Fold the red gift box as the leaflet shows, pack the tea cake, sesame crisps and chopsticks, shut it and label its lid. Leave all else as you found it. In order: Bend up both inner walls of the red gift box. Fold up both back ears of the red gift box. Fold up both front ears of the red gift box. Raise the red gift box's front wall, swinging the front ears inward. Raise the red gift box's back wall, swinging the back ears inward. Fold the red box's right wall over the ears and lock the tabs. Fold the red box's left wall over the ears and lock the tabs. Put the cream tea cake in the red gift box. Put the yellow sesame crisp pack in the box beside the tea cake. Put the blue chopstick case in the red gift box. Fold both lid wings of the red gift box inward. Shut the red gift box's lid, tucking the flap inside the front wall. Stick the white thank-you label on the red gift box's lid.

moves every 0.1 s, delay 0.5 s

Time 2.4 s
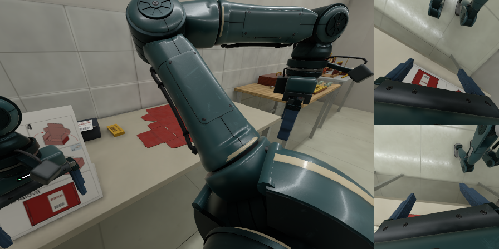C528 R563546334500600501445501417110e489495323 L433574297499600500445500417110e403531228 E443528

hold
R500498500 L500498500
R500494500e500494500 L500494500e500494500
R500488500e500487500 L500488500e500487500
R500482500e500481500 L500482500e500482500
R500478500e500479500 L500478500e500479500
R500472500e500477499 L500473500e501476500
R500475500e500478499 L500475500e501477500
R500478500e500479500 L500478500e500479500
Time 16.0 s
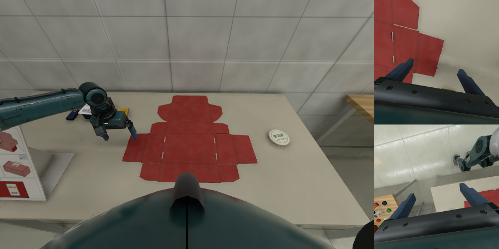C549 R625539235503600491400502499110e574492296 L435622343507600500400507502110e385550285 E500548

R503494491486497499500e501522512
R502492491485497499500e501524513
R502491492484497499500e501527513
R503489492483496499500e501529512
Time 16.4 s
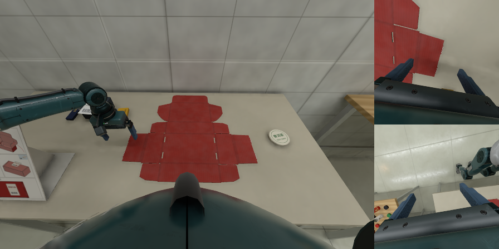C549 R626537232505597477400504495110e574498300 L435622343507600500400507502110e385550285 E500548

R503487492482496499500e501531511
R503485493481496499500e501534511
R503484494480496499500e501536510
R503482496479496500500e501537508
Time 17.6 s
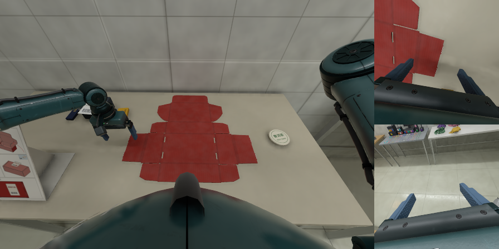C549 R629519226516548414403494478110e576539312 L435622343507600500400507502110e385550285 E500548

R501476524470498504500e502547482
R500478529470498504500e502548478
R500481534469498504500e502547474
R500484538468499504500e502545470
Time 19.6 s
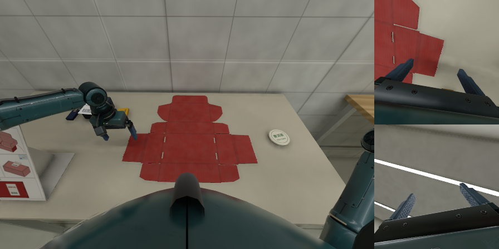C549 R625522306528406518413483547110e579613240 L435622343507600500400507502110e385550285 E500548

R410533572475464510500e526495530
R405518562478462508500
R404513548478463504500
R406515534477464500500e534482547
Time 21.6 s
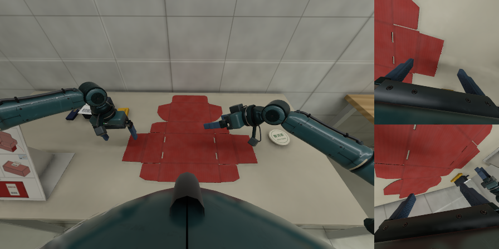C549 R527611349435567536431468435110e615575274 L435622343507600500400507502110e385550285 E500548

R526510495487509490500e503479508
R526508496489509490500e502481507
R527506496490509490500e502483505
R527505496491510491500e502484504
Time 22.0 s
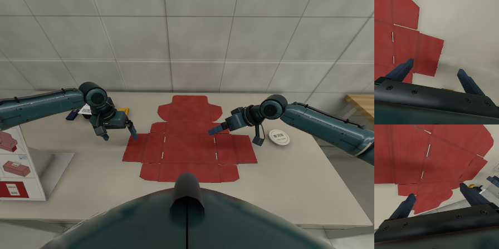C549 R536618346450584523420466451110e616566279 L435622343507600500400507502110e385550285 E500548

R527503496492510491500e502485503
R525502496492509492500e502484503
R524501497493509492500e501486503
R523500498494509493500e501488502
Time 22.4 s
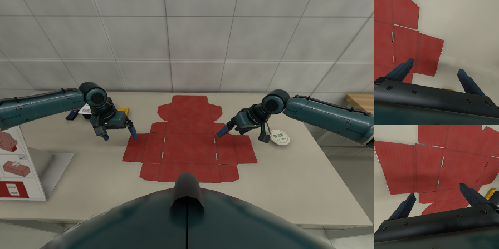C549 R547622344466593514410472467110e617558282 L435622343507600500400507502110e385550285 E500548

R521499497495508493500e502489500
R518499497496507494500e501491501
R516499498497506495500e501491501
R514499498497505496500e501493500
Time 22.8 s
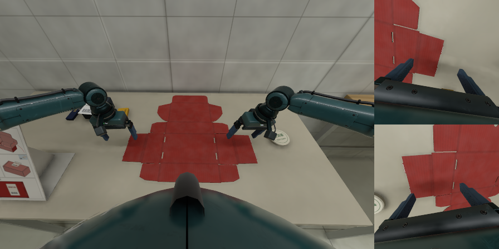C549 R558623342479598507403480484110e618552283 L435622343507600500400507502110e385550285 E500548

R512498498497504497500e500494501
R509499499498504497500
R507500499499503498500
R504499500
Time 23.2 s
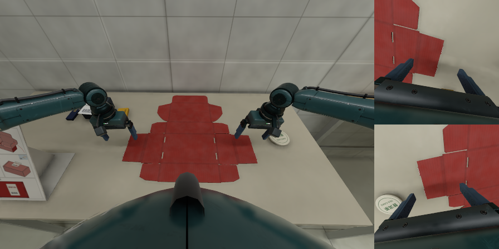C549 R566623341488599503401489495110e619547284 L435622343507600500400507502110e385550285 E500548

hold
hold
hold
R500506500500500500460 L501504501500500499460
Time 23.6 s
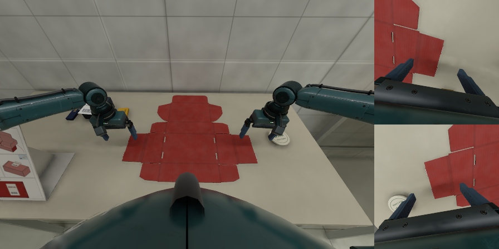C549 R570622341493600500400493501110e619546283 L435622343507600500400507502110e385550285 E500548

R500512501500500500460 L502509503500500499460
R500521502499500500460 L504516506500500499460
R499526503499501500460 L505521507500500499460e510507510
R500528503500501501460 L505525506500500499460
R500527502500500501464 L503524504500500500465
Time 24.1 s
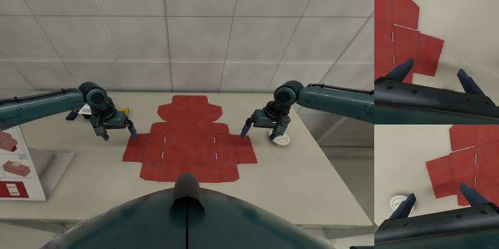C549 R571623341493600500400493501108e619546283 L435623343507600500400507502107e385550285 E500548

R501524501 L501521501500500500500
R500519501e495505504 L501516501
R500515500 L500513500
R500512500 L500512500
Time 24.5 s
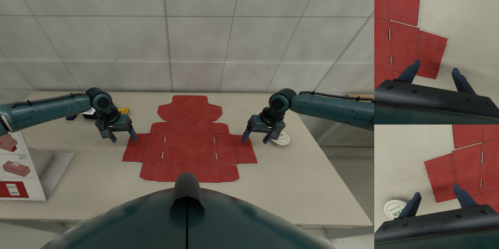C549 R571633342492600500400492502072e617550285 L437631345509600500400509502071e388553288 E500548

R500512500 L500511500
R500511500 L500510500
R500509500 L500507500
hold
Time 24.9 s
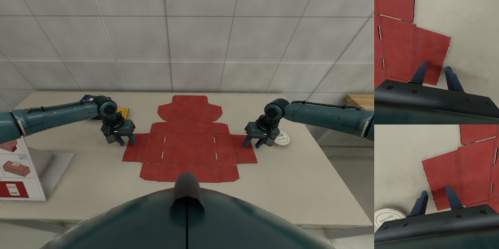C549 R571641342492600500400492502045e615554287 L437639346509600500400509502045e390557289 E500548

hold
R492506500 L508504501
R485503500 L514503501
R484498500 L515498501
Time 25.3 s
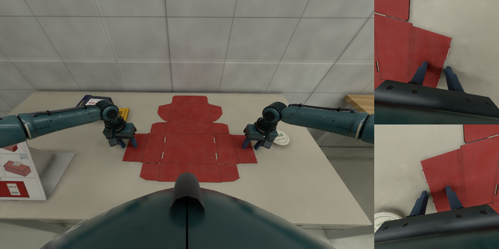C549 R571643343493600500400493502045e614555288 L437642347509600500400509502045e391559290 E500548

R489491500 L510492500
R491484500 L509484500
R489480500 L511480499
R487479500 L513479500
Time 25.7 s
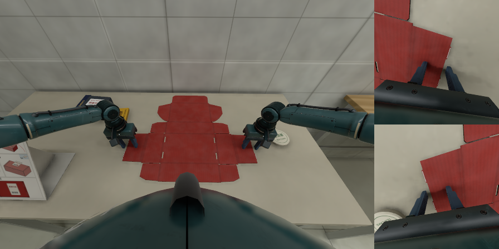C549 R569643343494600500400494502046e613555289 L439642346507600500400507501046e392559291 E500548

R484479500 L515480500
R481481500500500505500 L518481500500500495500e500491503
R479483500500500506500e500492502 L521482500500500493500
R478486500500500507500 L523485500500501493500
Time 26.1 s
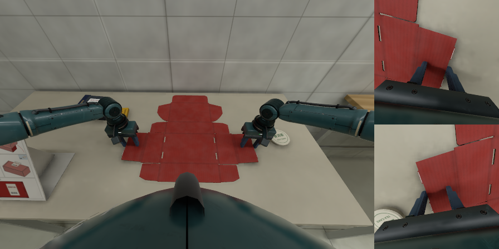C549 R568638342494600500400494502047e614553288 L440637346506600500400506501048e391557291 E500548

R477489500500499508500 L523489500500501493500
R477493500500499509500 L523493500500501492500
R478498500500500509500 L522498500500500491500
R479504500 L521504500
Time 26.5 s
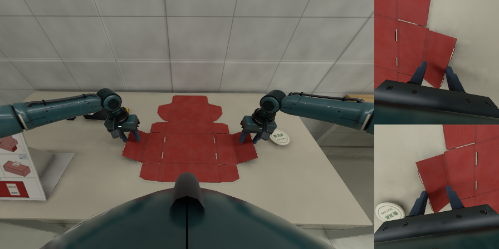C549 R563630343492600500400492502047e614549289 L444628346509600500400509501047e391553292 E500548

R481511500 L519511500
R482514500 L518514500499501497500
R484516500499499502500 L516516500
R486517500 L513517500
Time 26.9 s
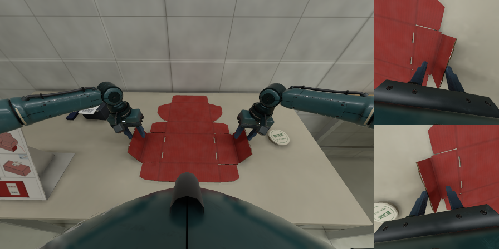C549 R556624343483599500401483502046e614549290 L452623346517598500402517501046e392552293 E500548

R492517500 L508517501
R505516500 L495517501
R518516500 L483516501499500500500
R528520500499500498500 L473520501499500502500
